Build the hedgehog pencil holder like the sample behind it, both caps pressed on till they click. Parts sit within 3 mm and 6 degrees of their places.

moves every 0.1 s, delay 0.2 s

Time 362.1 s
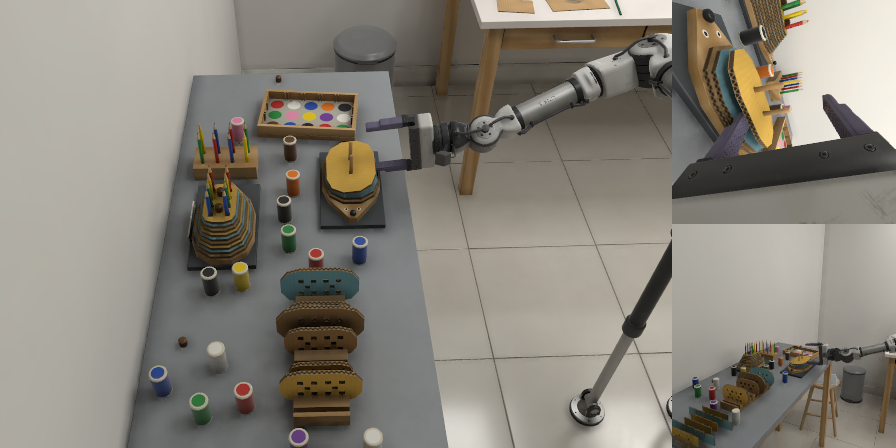C547 R516733525401514499486401500097e659694543

R506472494498503498495e498457507
R496476483495507495500
R489485472491510491490
R487494467490512489500
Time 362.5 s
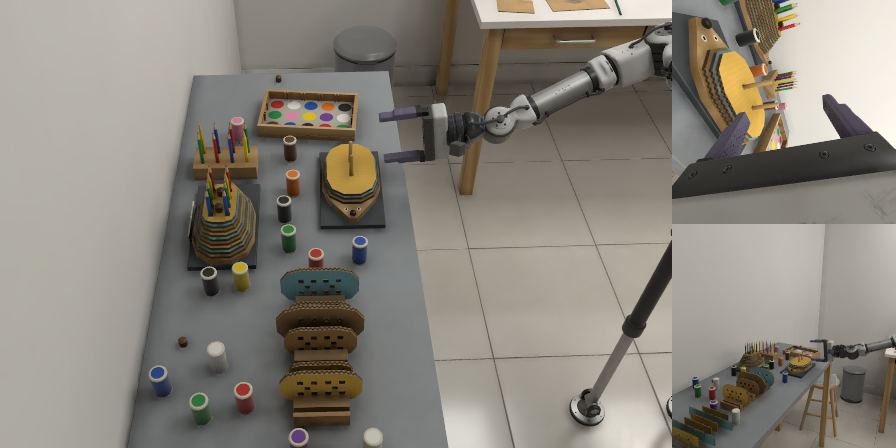C547 R522725524401515501485401503097e659679545

R487499466489513488494
R488501465489513488500
R488501465489513488495
R488501465489514488500e449479482
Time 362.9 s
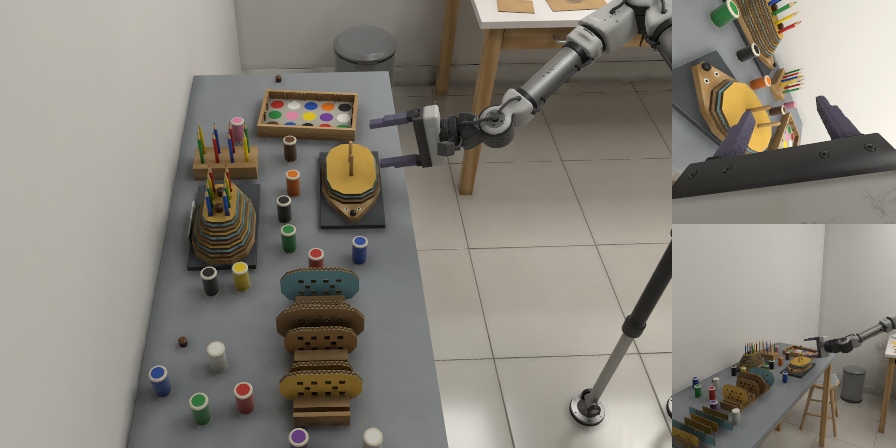C547 R517723511406531514472406520081e637659543

R488501464488514488494e453483481
R489501464488513488500
R489501464489513488495
R489501464489513488500
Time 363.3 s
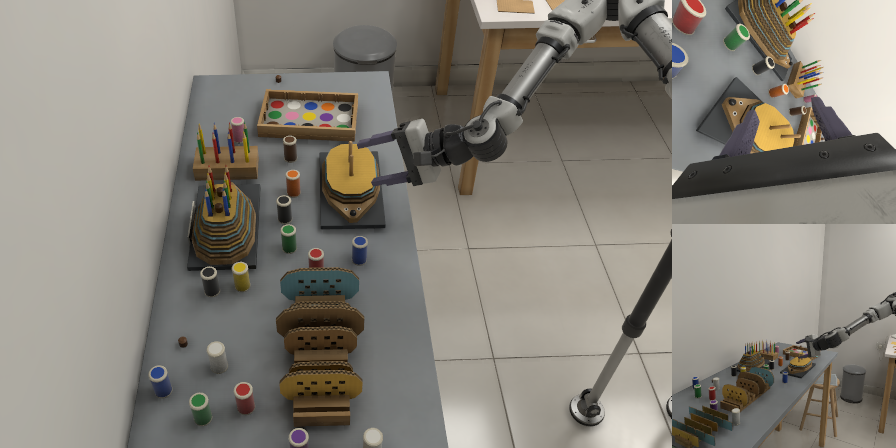C547 R512723497416549524463416541070e618651536

R489501463489514488494
R489501463489514488500
R490500463489513488495
R490501463488513489500
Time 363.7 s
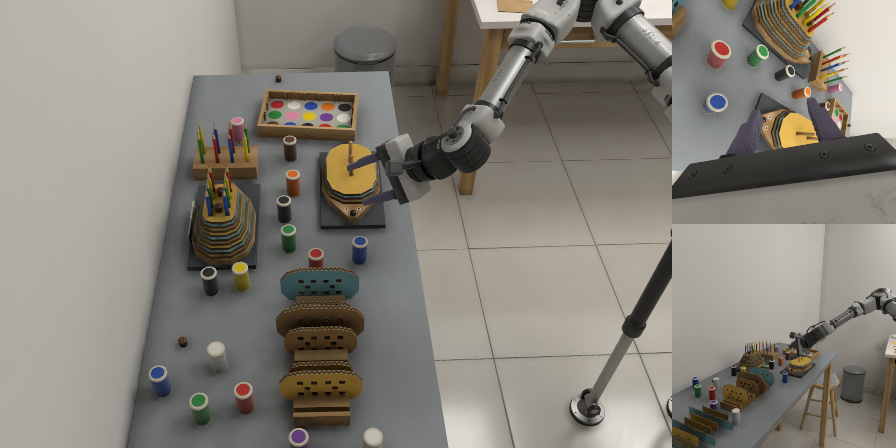C547 R507724482431566529460431559059e601648525

R490500462488513489495
R490501462488513488500
R490500462489513488494
R490500462489513488500
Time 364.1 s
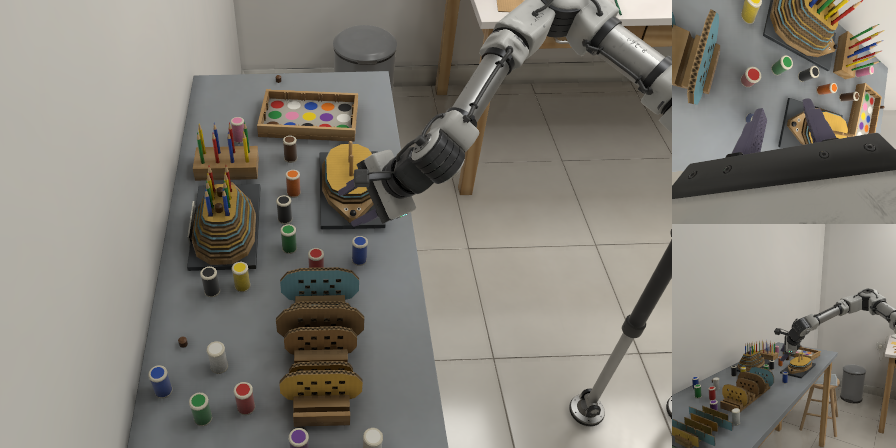C547 R503724467448580529462448577049e588651515

R490500461489513489495
R491500461489513489500
R491499461489513488494e477511466
R490499461489513488500e478511464
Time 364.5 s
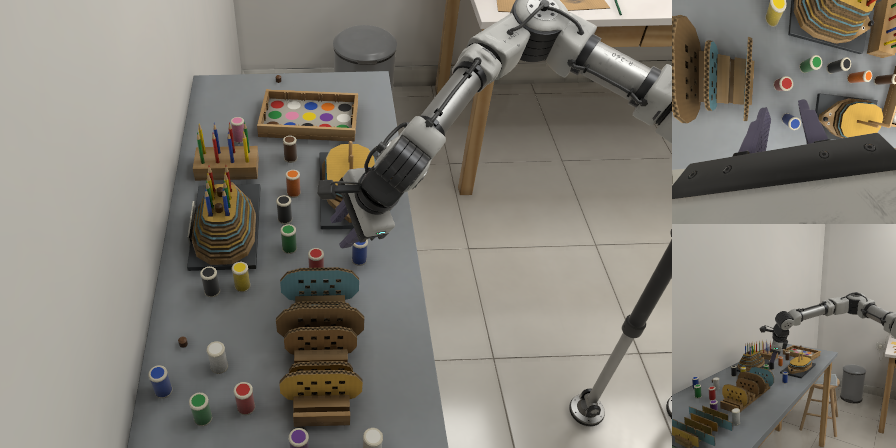C547 R499724452467591523471467590038e577657503

R489499461489513489495e480511463
R490499461489513489500
R490499463489512490495
R491500466490511490500
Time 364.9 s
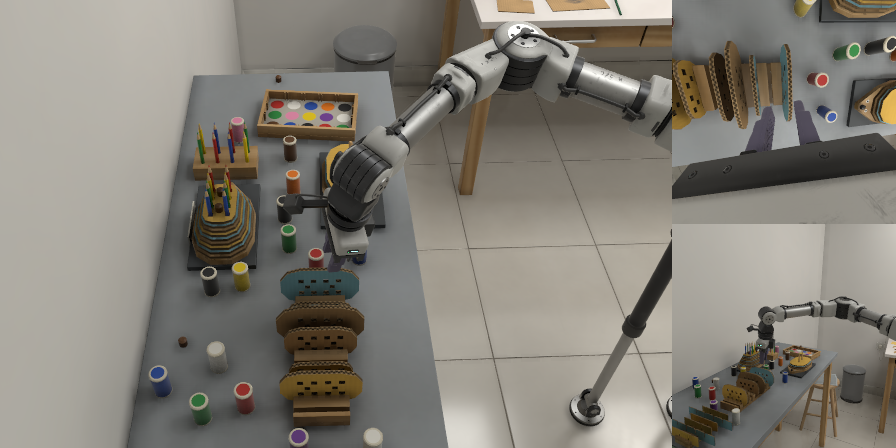C547 R495723436486598513484485598027e568661488

R493506474493509493500
R496514484496505496500
R498515493498502498500
R500509498
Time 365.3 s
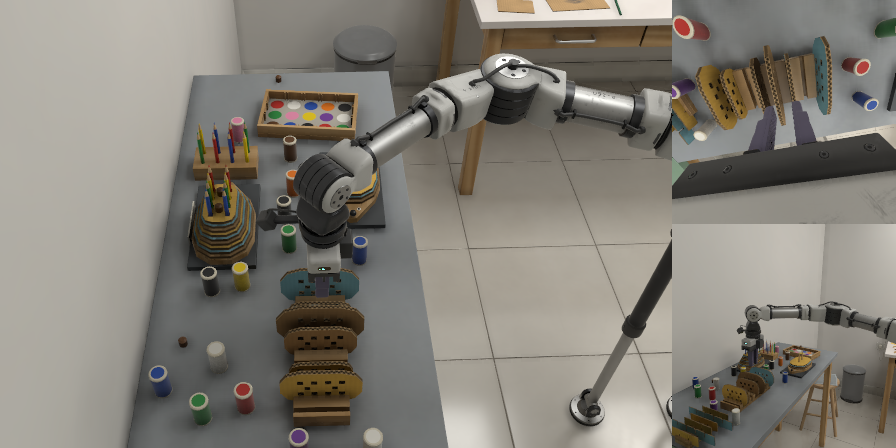C547 R491724424499600502497498600022e564667477

hold
hold
hold
R499509500e500500499
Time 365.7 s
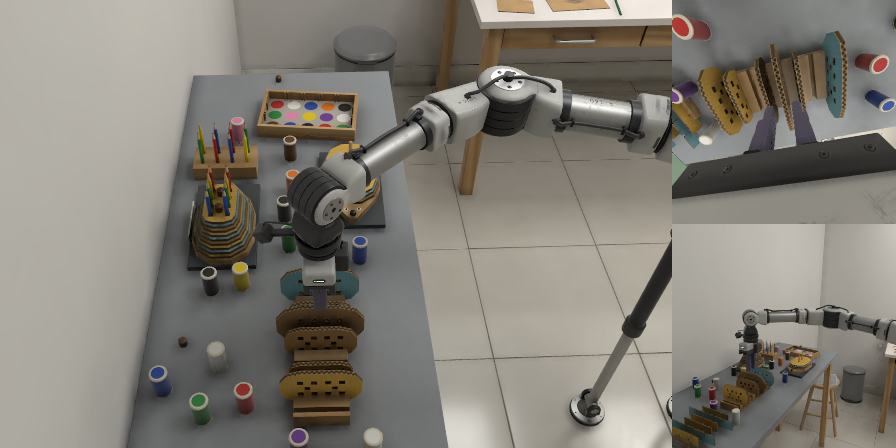C547 R491728422500600500498500600022e564668476

R499518500499501500500
R500522501
R500519501500500500484
R500512500500500500500
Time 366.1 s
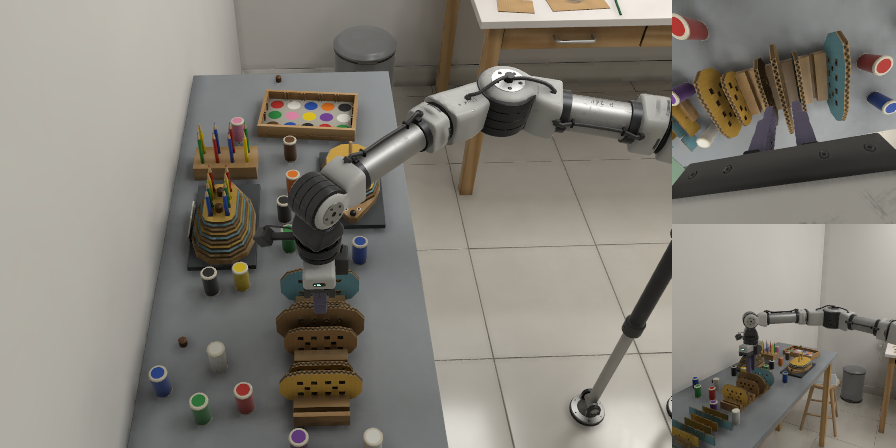C547 R491732422500600500499500600022e564670476

R500505499
hold
R500500501
hold
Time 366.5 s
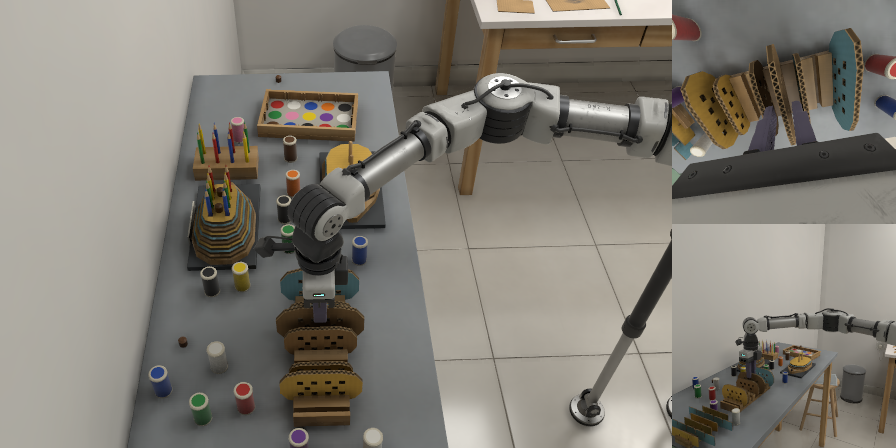C547 R491736422500600499499501600020e564672476

hold
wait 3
R500490500
R500477500
R500463500
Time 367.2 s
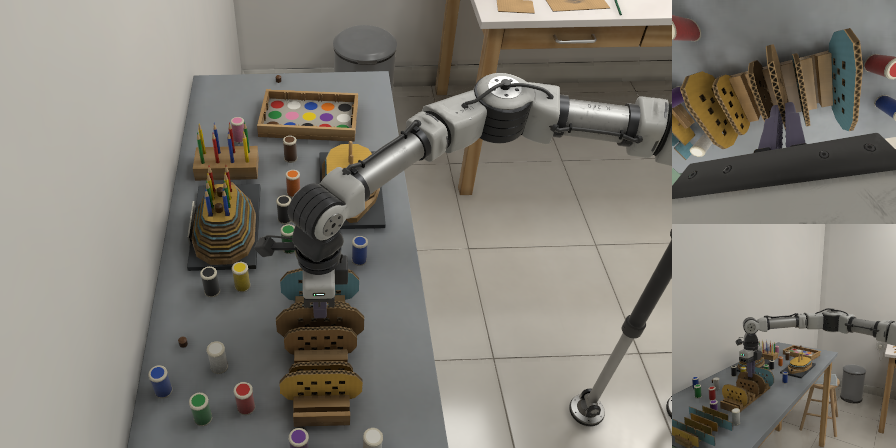C547 R491736423501600499499501600006e564672476

R500456500e501475497
R500449501
R501446505502498502500
R504460517505494505500
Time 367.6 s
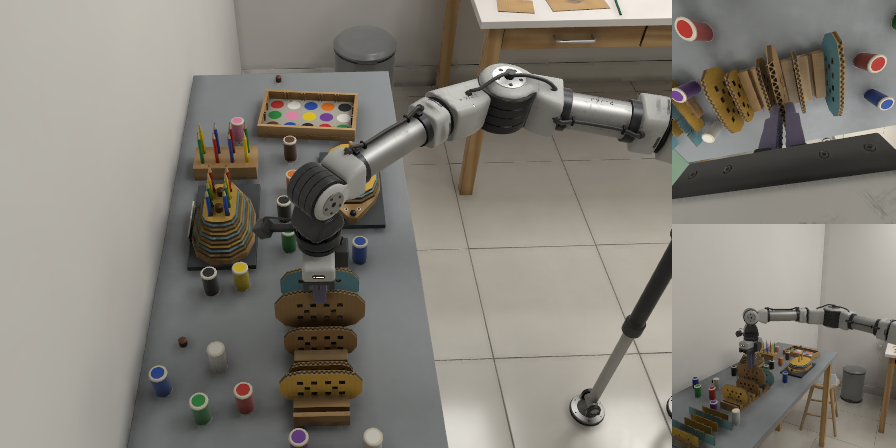C547 R491721423500600499499501600006e564663476

R506478530509490509500
R506495539511488510500e515484537
R507503539511487511500e517486539
R507507539511486511500e519489539
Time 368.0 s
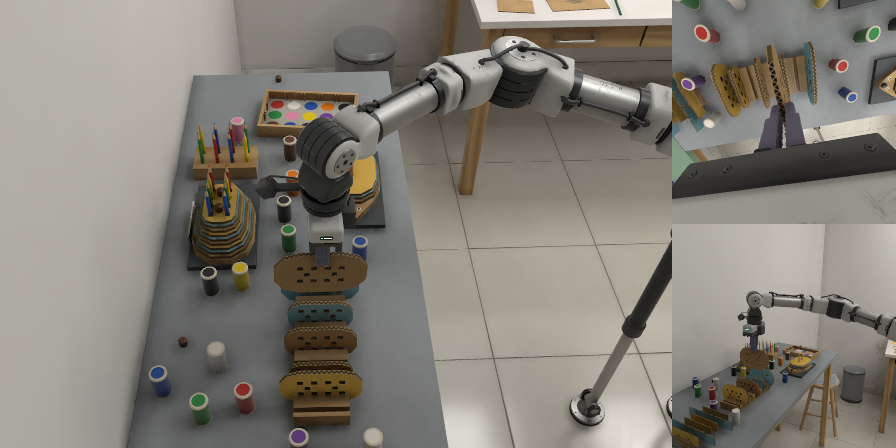C547 R493707431491599508490492599006e569655485

R507507538511486511500e520492537
R507507539511487511500e522493536
R507507538511487511500e523492534
R507506538511487511500e524492532
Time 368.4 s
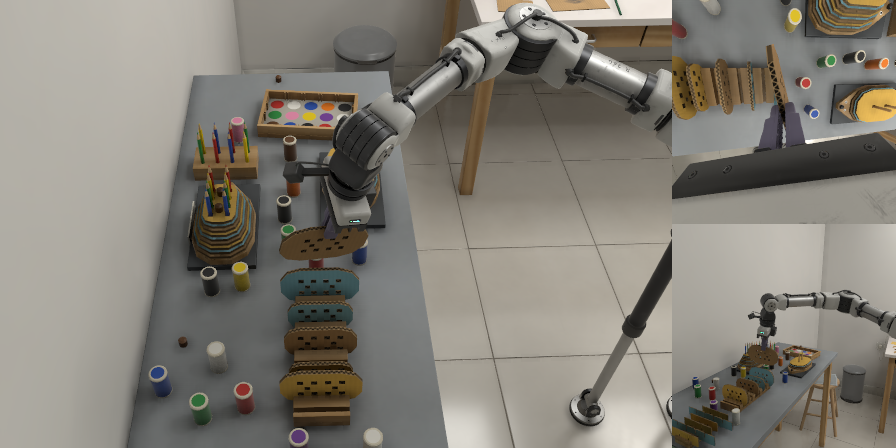C547 R496710446473594519474474593006e577651500

R507505537511487511500e526492531
R507506538511488511500e527494530
R507505538511487511500e529493529
R507506537511487511500e530495528
